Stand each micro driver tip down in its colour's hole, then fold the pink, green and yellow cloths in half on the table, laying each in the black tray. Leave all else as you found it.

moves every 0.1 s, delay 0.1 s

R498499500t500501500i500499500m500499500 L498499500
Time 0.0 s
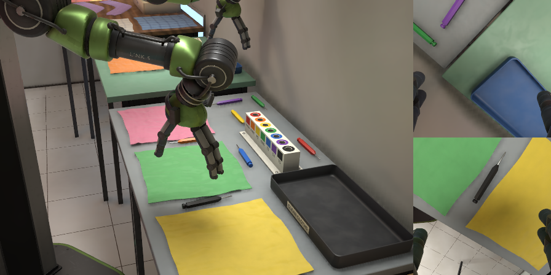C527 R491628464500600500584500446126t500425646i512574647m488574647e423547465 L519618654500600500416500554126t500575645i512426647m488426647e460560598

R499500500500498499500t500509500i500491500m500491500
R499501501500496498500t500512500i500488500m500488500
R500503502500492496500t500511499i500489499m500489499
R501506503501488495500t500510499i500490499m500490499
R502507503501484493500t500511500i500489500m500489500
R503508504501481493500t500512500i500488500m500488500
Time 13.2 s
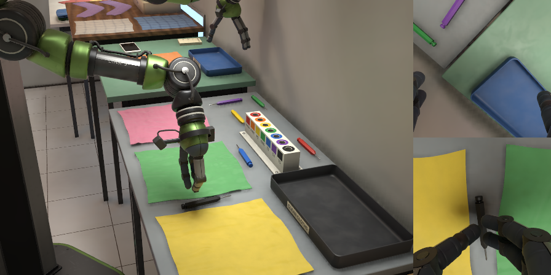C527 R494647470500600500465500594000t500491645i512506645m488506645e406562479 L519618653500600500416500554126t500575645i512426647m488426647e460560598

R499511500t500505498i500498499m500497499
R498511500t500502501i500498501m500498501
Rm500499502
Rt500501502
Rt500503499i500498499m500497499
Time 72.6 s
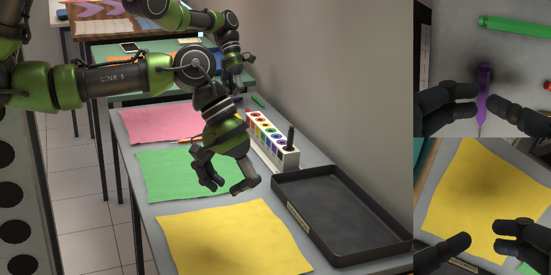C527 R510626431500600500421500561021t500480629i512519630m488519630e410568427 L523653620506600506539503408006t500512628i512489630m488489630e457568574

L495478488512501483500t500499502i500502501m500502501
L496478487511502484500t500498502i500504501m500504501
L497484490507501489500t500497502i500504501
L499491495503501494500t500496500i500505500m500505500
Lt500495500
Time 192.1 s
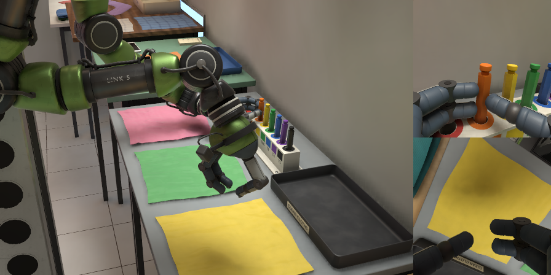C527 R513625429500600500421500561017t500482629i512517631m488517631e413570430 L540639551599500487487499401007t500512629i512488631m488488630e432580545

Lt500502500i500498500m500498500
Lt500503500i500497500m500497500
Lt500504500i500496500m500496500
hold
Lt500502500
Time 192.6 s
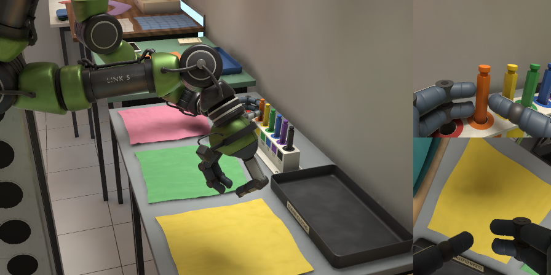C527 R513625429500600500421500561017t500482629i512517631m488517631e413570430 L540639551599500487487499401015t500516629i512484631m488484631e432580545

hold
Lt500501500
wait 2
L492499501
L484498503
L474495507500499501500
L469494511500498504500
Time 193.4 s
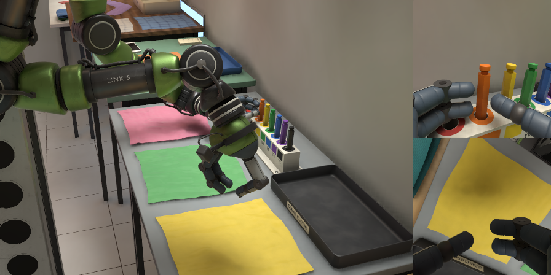C527 R513625429500600500421500561017t500482629i512517631m488517631e413570430 L536638552599500487487499401017t500517629i512484631m488484631e429580543

L471492514500496509500
L476491515500494515500
L483491515499492519500
L488491515498491521500
L492493515497490521500
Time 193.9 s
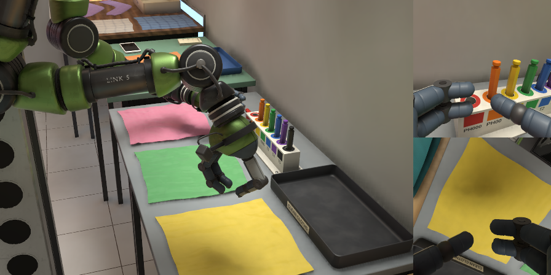C527 R513625429500600500421500561017t500482629i512517631m488517631e413570430 L527636558598520494495497400017t500517629i512484631m488484631e416580534

L495493516496489520500
L497494516496489520500
L498494515495488520500
L499495515494488519500
L499496515494487518500
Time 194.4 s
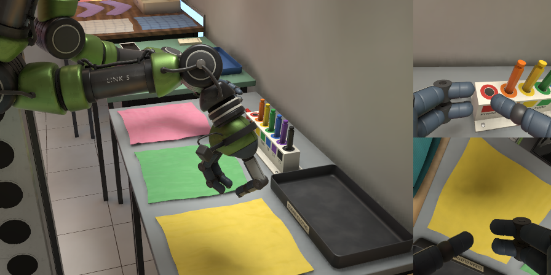C527 R513625429500600500421500561017t500482629i512517631m488517631e413570430 L526634565588546506511491401017t500517629i512484631m488484631e411579529

L501496515493486517500
L501497515493485517500
L502497515492484516500
L503498515492484515500
L503499515491483514500
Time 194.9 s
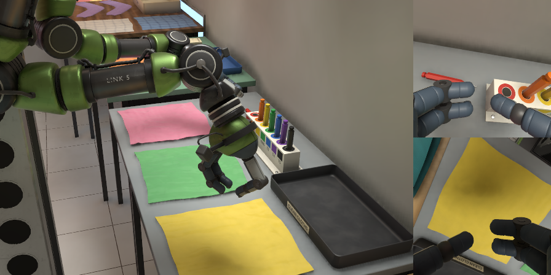C527 R513625429500600500421500561017t500482629i512517631m488517631e413570430 L526634571573566517534487407017t500517629i512484631m488484631e410579530

L504499514491483513500
L503500514491482512500
L504501514490481511500
L504501514490481510500
L504502513490481509500
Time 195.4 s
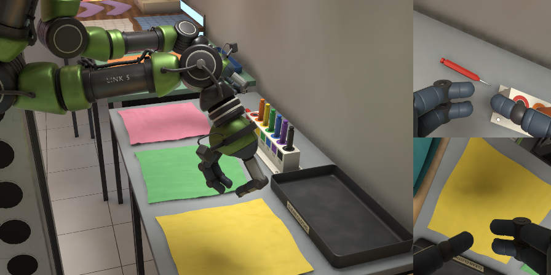C527 R513625429500600500421500561017t500482629i512517631m488517631e413570430 L527634577555580523558483420017t500517629i512484631m488484631e414579534

L504502513490481508500
L505503513490480507500
L505503513489480506500
L505504513489480506500
L505505513489480505500
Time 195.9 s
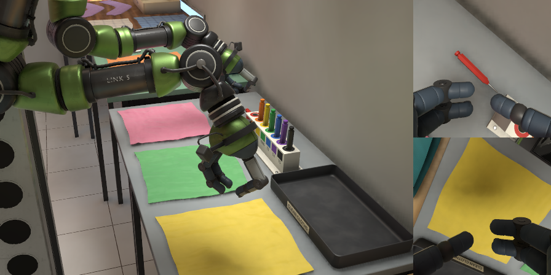C527 R513625429500600500421500561017t500482629i512517631m488517631e413570430 L529636582540588524578480441017t500517629i512484631m488484631e418580537

L504506512489480505500
L504506512489479504500
L505507512489479504500
L505508512489479503500
L506509512489480502500
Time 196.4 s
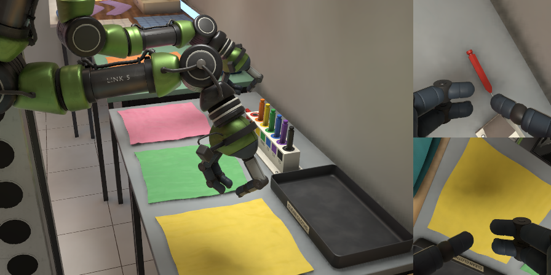C527 R513625429500600500421500561017t500482629i512517631m488517631e413570430 L531639587529594519593478469017t500517629i512484631m488484631e424580540

L505511511489480502500
L505511511489480502500
L505514510489480502500
L506515510489480502500
L506518508489481502500
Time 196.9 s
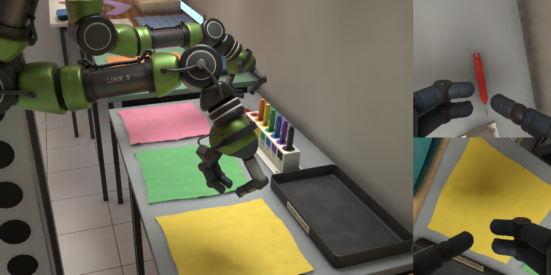C527 R513625429500600500421500561017t500482629i512517631m488517631e413570430 L533644592521597511598479499017t500517629i512484631m488484631e430580543

L506519506489483502500
L505520504492488502500
L505519502495492502500
L503514500
hold
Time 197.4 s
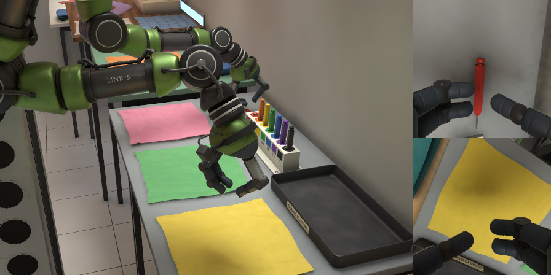C527 R513625429500600500421500561017t500482629i512517631m488517631e413570430 L535652593517598504597482518017t500517629i512484631m488484631e435579547

hold
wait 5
L498499500
hold
hold
hold
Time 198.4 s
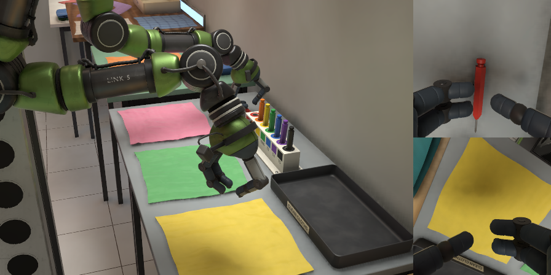C527 R513625429500600500421500561017t500482629i512517631m488517631e413570430 L535653593517598504597482518017t500517629i512484631m488484631e436579547

L499501499
L500503499499499499500
L500507499
L500509500500499498500
L499511500
L499513499500500499500
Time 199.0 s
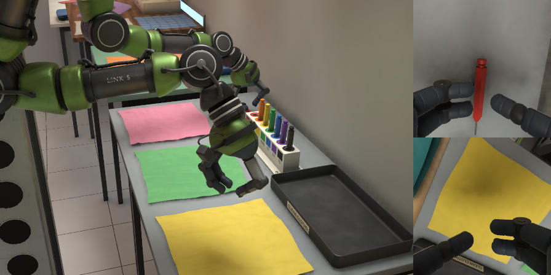C527 R513625429500600500421500561017t500482629i512517631m488517631e413570430 L535655593518598503596481519017t500517629i512484631m488484631e436579547

L499513499
L499512499
L499510500
L499508500
L500504500
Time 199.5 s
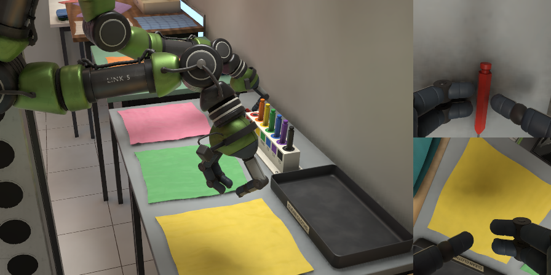C527 R513625429500600500421500561017t500482629i512517631m488517631e413570430 L535660593519598503596481519017t500517629i512484631m488484631e437579548

hold
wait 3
L499500500
L499501500
hold
L499501500
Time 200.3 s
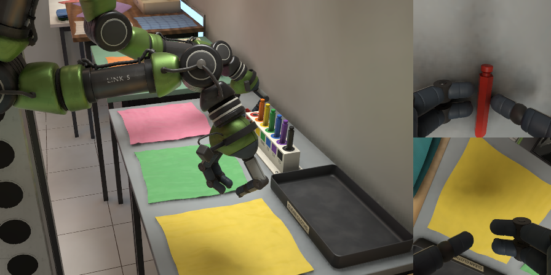C527 R513625429500600500421500561017t500482629i512517631m488517631e413570430 L535661593519598503596481519016t500517629i512484630m488484630e438579548

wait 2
Lt500496500i500504500m500504500
Lt500495500i500505500m500505500
Lt500495500
Lt500501500i500502500m500505500
Lt500499499i500501500m500501500
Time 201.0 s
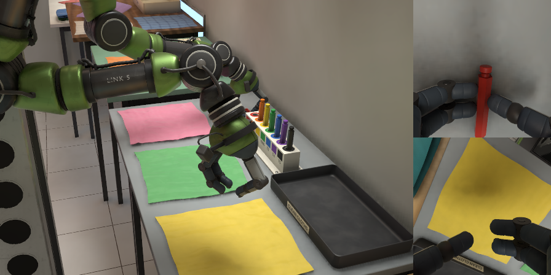C527 R513625429500600500421500561017t500482629i512517631m488517631e413570430 L535661593519598503596481519010t500514630i512487631m488488631e438579548

Lt500496498i500502499m500502499
Lt500493496i500503498m500502498
L500501499
Lt500495497i500504498m500503498
Lt500497499i500503499m500502499
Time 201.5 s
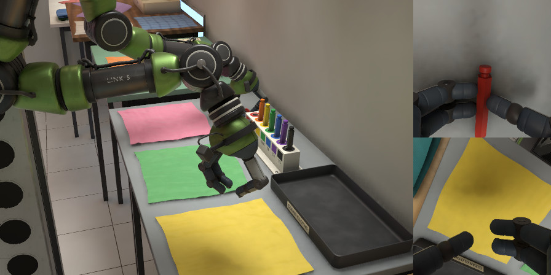C527 R513625429500600500421500561017t500482629i512517631m488517631e413570430 L535661593519598503596481519008t500513628i512487630m488488630e438579548

Lt500498500
hold
hold
L499499500
hold
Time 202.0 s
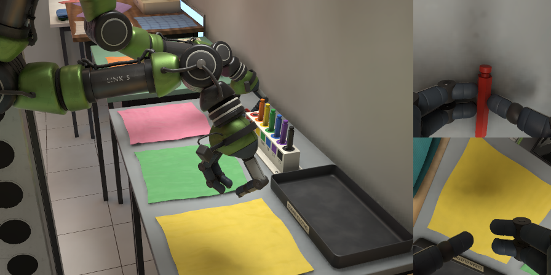C527 R513625429500600500421500561017t500482629i512517631m488517631e413570430 L535661593519598503596481519009t500514629i512487630m488488630e438579548

L499498499
hold
L500497499
L500497500
L500497500
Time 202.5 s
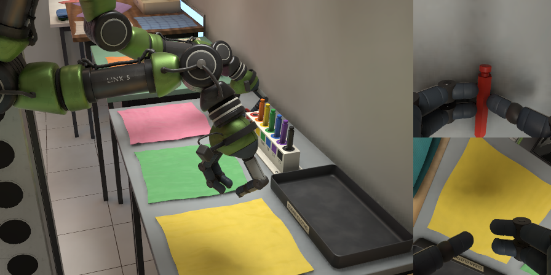C527 R513625429500600500421500561017t500482629i512517631m488517631e413570430 L535661593519598503596481519008t500513629i512488630m488488630e437579548

L499497500m500502499
L499497500
hold
hold
hold
hold
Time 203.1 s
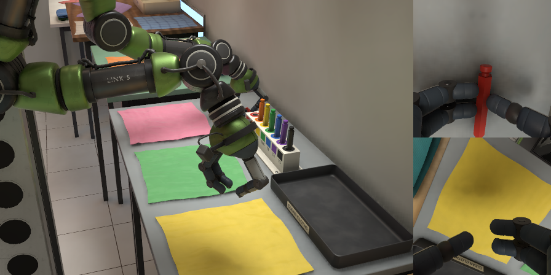C527 R513625429500600500421500561017t500482629i512517631m488517631e413570430 L535660593519598503596481519008t500513629i512488630m488488630e437579548

hold
hold
hold
hold
hold
hold
hold
hold
hold
L499498499
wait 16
L499493500
L499486500
L498476500501501499500
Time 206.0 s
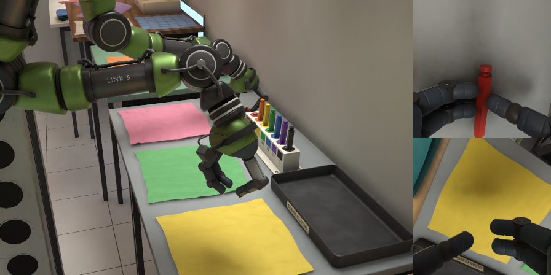C527 R513625429500600500421500561017t500482629i512517631m488517631e413570430 L535659593519598503596481519008t500513629i512488630m488488630e437579547

L497468499502503498500
L496463497506507497500
L496461496509511495500
L496462494511514495500
L496464494512515495500
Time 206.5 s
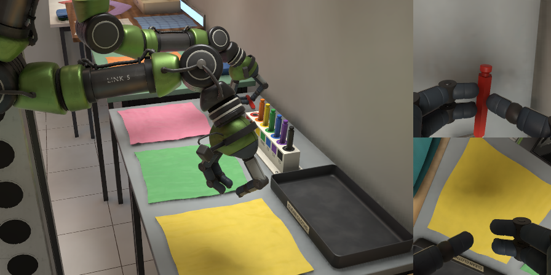C527 R513625429500600500421500561017t500482629i512517631m488517631e413570430 L534646592523597508597476510008t500513629i512488630m488488630e430580544

L496468493512516495500
L497471493512516496500
L497474493511516496500
L498476492511517496500
L497478492511517496500
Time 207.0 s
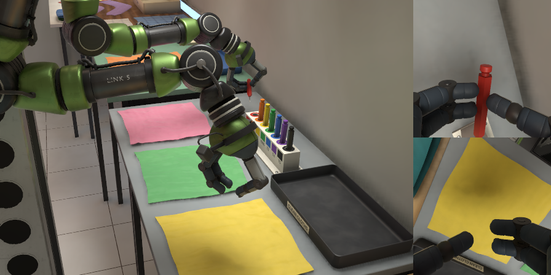C527 R513625429500600500421500561017t500482629i512517631m488517631e413570430 L533634590531593518595471485008t500513629i512488630m488488630e424580540

L498480492512517496500
L497481492512516496500
L498483492512516496500
L498484491511516496500
L498485491511517496500
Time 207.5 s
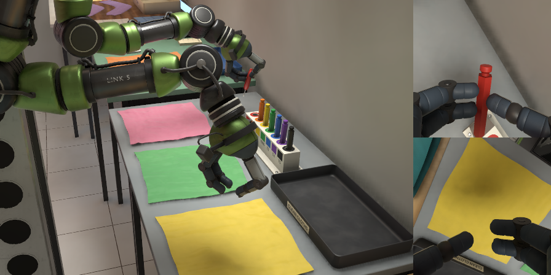C527 R513625429500600500421500561017t500482629i512517631m488517631e413570430 L533626587541588524586471459008t500513629i512488630m488488630e420580538

L498486491511517495500
L498486491512517495500
L498488491512516494500
L498488490511516494500
L498489490511516494500
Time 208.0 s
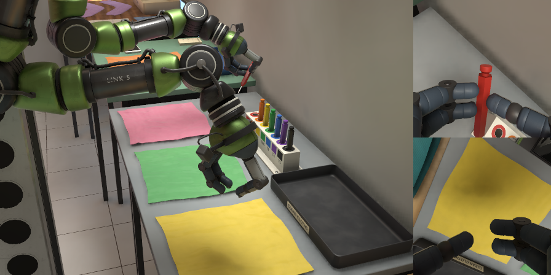C527 R513625429500600500421500561017t500482629i512517631m488517631e413570430 L533621584553580527572474436008t500513629i512488630m488488630e416580535

L498490490511516493500
L498491490511516493500
L499492490510516492500
L499492490510515491500
L499493489510515491500
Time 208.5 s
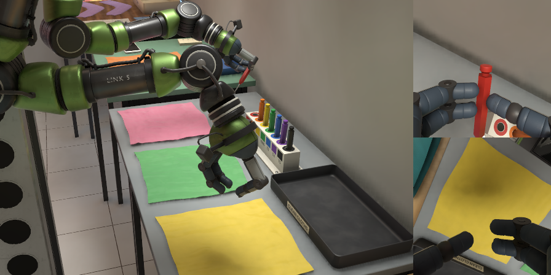C527 R513625429500600500421500561017t500482629i512517631m488517631e413570430 L533617580566571525554479418008t500513629i512488630m488488630e414579533

L499494488510515490500
L499495489510515490500
L500496489510515489500
L500496489509514488500
L500497488509514487500
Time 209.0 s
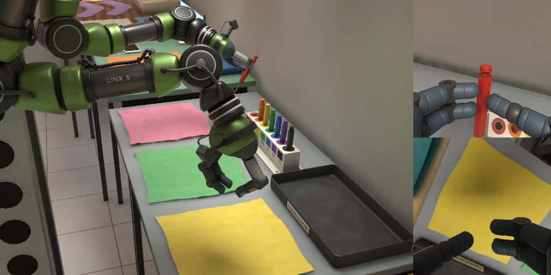C527 R513625429500600500421500561017t500482629i512517631m488517631e413570430 L533615575580557519533485407008t500513629i512488630m488488630e412579532

L500498488508514487500
L500499488508513486500
L501500488507513486500
L501501488507512485500
L502502488506512484500
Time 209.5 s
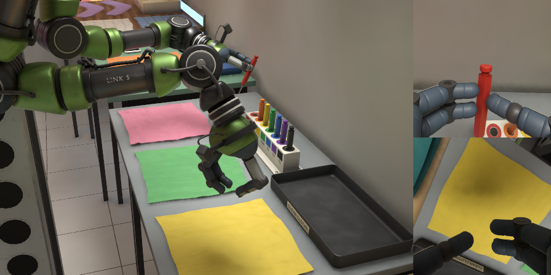C527 R513625429500600500421500561017t500482629i512517631m488517631e413570430 L534614570591540509513492401008t500513629i512488630m488488630e413579531

L502504487506512484500
L503505487505511483500
L503507486504511483500
L503508487503510483500
L504509487502509483500
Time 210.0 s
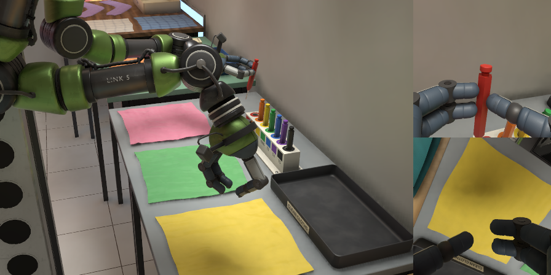C527 R513625429500600500421500561017t500482629i512517631m488517631e413570430 L535615565598518496496498400008t500513629i512488630m488488630e417580534

L504511488501508485500
L505512489500506488500
L505512491
L503508494
L501504497500501499500
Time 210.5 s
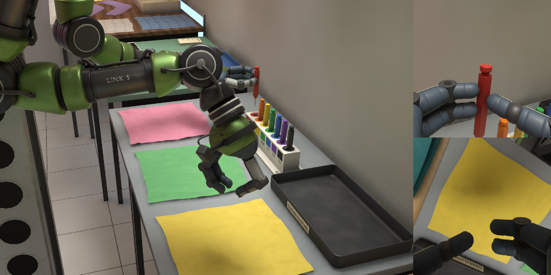C527 R513625429500600500421500561017t500482629i512517631m488517631e413570430 L537619560599501487487500401008t500513629i512488630m488488630e422580539

L500501499
hold
hold
hold
L499501500
L499502500
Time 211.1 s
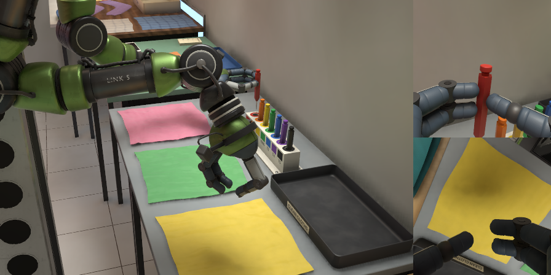C527 R513625429500600500421500561017t500482629i512517631m488517631e413570430 L537620560599500487487500401008t500513629i512488630m488488630e423580539

L499504500
L499505500499500500500
L499506500
L499507500
L499506500
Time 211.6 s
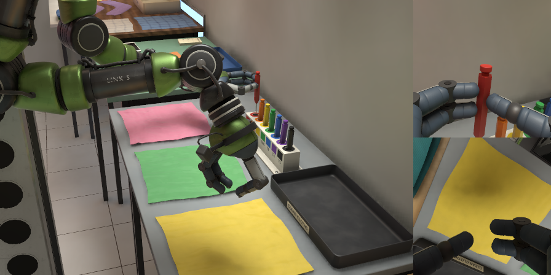C527 R513625429500600500421500561017t500482629i512517631m488517631e413570430 L537622560599500487487499401008t500513629i512488630m488488630e424580540

L499506500
L500506500
L500506500
L500507500
L499507499
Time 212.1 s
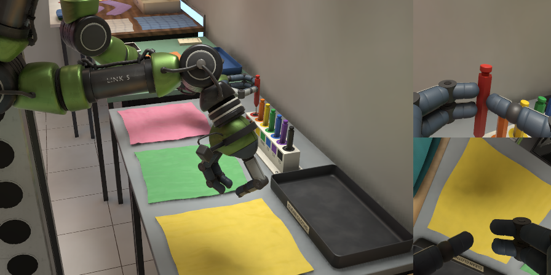C527 R513625429500600500421500561017t500482629i512517631m488517631e413570430 L537625560599500487487499401008t500513629i512488630m488488630e425580541

L499507499
L499507499
L499506500
L499506500
L499506500
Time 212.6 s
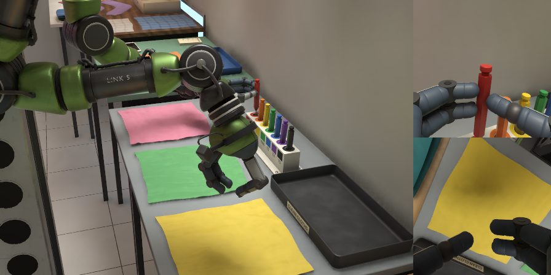C527 R513625429500600500421500561017t500482629i512517631m488517631e413570430 L537628560599500487487499401008t500513629i512488630m488488630e427580542

L500507500
L500507500
L500507499
L499506499
L499506499
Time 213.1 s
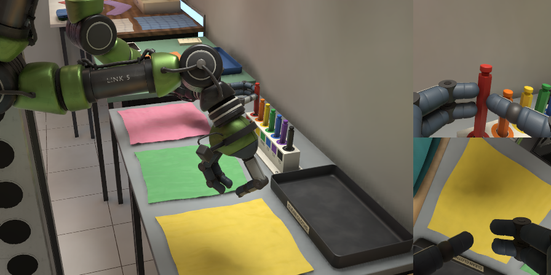C527 R513625429500600500421500561017t500482629i512517631m488517631e413570430 L537631560599500487487499401008t500513629i512488630m488488630e428580543

L499506500
L499506500
L499507500
L500506500
L500507500
